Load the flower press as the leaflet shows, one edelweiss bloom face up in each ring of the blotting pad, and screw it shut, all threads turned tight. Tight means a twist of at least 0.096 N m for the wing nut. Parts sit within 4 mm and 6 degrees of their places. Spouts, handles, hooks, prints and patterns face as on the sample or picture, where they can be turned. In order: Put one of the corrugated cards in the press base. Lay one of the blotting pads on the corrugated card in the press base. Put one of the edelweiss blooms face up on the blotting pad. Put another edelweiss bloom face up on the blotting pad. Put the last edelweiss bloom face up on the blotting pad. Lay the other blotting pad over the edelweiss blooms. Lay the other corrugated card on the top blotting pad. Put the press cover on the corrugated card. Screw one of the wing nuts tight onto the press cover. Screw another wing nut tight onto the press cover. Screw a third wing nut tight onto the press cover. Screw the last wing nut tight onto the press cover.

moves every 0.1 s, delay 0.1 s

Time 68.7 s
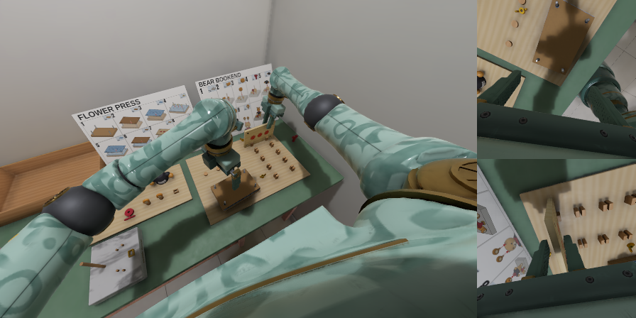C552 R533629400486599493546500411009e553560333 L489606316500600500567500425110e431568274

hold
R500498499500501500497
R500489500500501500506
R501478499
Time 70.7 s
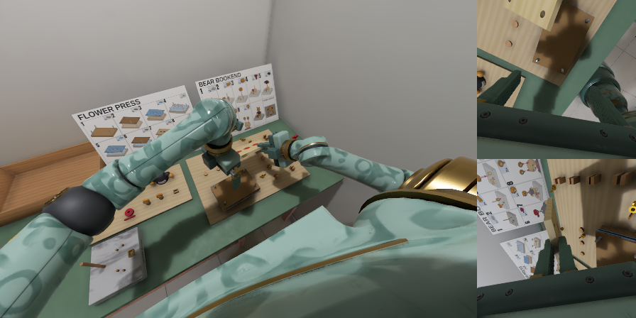C552 R518614347443550565524586455009e610589268 L489606316500600500567500425110e431568274

R486520459521499511500
R485523460520499511500
R484527462517498509500
R486527468512499507500
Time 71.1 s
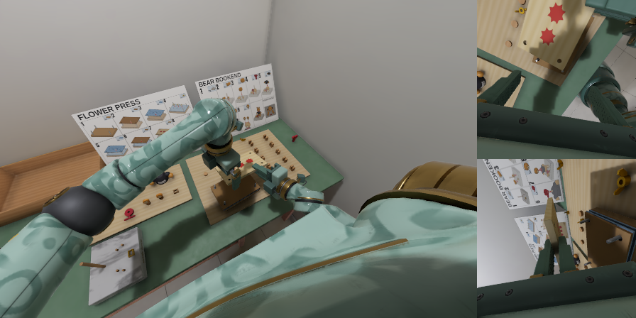C552 R513623330437519575510598483009e592599233 L489606316500600500567500425110e431568274

R490522479507499505500
R494515489
hold
hold
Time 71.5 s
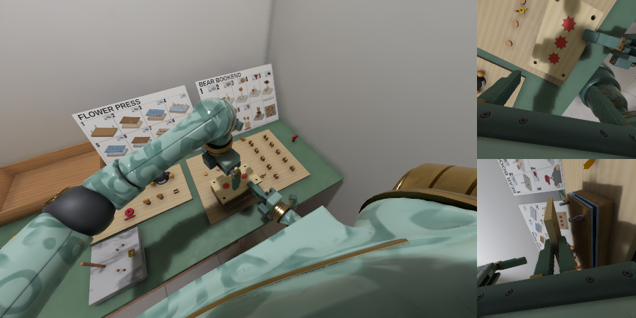C552 R509632322435509576505600492009e583600225 L489606316500600500567500425110e432568274

R500499500
hold
R500502500501500501500
R500506501
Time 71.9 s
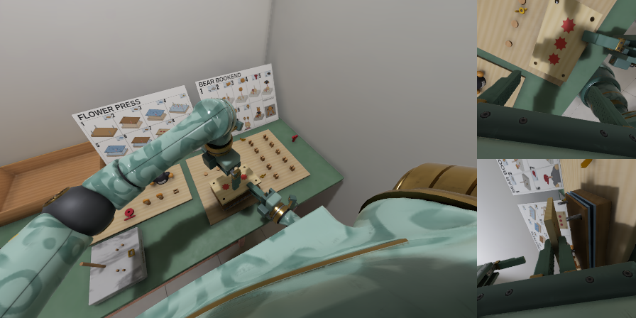C552 R509632322435509575505600492009e583600226 L489606316500600500567500425110e432568274

R500508502501500501500
R499509501
R499506500
hold
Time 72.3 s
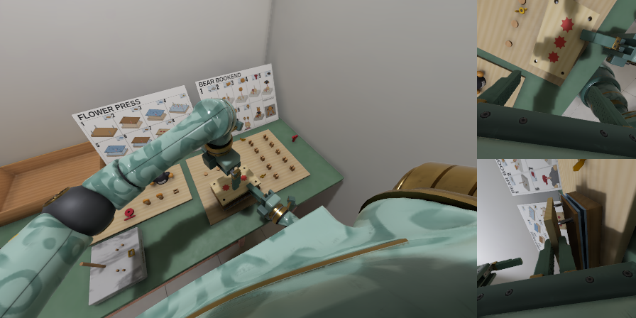C552 R509636322435508575504600493009e581602226 L489606316500600500567500425110e431568274

hold
hold
R500500500500500500510
hold
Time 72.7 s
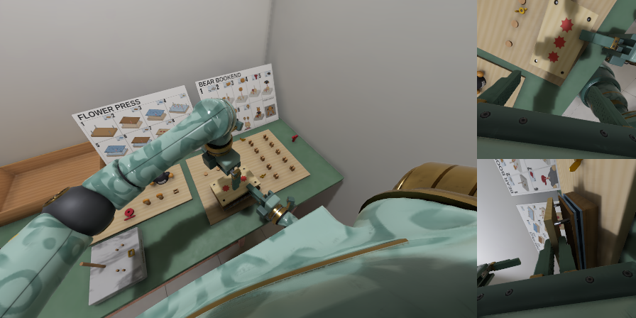C552 R509636323435508575504600493020e581602226 L489606316500600500567500425110e431568274

hold
hold
R502499497500498500500
R505499492500495500500
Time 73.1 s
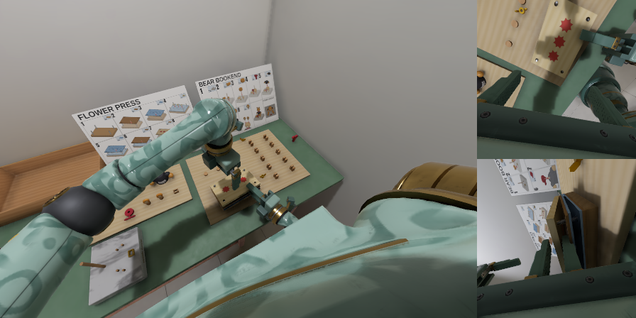C552 R509636322434508575504600493019e582602227 L489606316500600500567500425110e432568274

R508499488500493500500
R509498486500492500500
R509498486500492500500 L496499495
R508499487500492500500 L488499487500501500500
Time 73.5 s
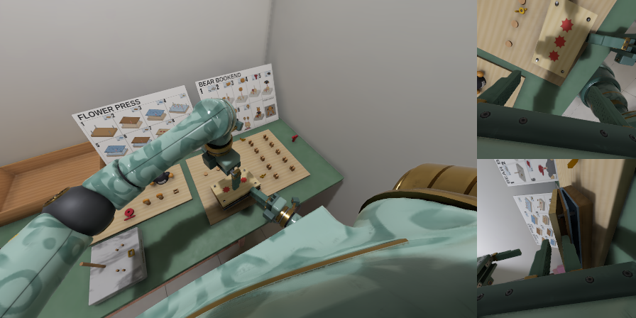C552 R512636317426508567505600494019e591597229 L488606315500600500567500426110e430568274

R507496493499494499500 L479498477500503500500
R507489502496498497500 L471498467500504500500e461502485
R508486510492501493507 L466498461499504500500e456503480
R509488516487503489500 L464498458499504500500e455501477
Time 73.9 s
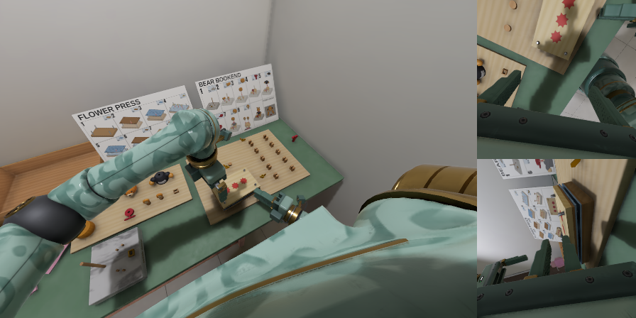C552 R516632317424516562511599487025e602592234 L476605303501600501563500422110e415569268

R509492520484504486500 L464498459499504500500e456499475
R508496520483504485500 L464498459499505500500e458498471
R508499519484504485500 L464499459499505500500e461498468
R508501518484504485500e513482559 L464498459499504500500e463497465
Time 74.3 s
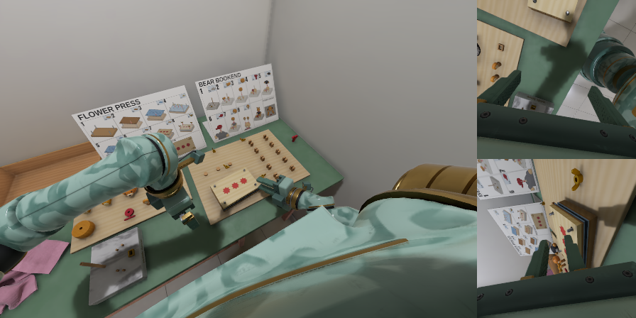C552 R519630325433547558529588463026e616583258 L460604285501600501557500418110e396569255

R507503516483504484500 L469498464499504501500e470498468
R507504515483505484500 L477499473499503501500
R508505516483505485500 L486500484
R507506515483505485500 L494500493499501500500
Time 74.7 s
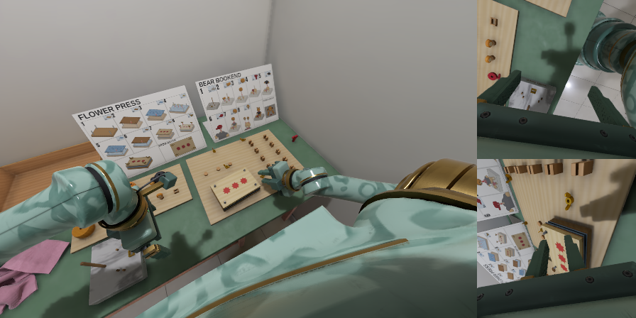C552 R522632332451574546544567440026e616578281 L450604274501600501554501416110e386568244

R506507514483506484500
R506508513483506484500
R505508511483506485500
R504509510483506486500
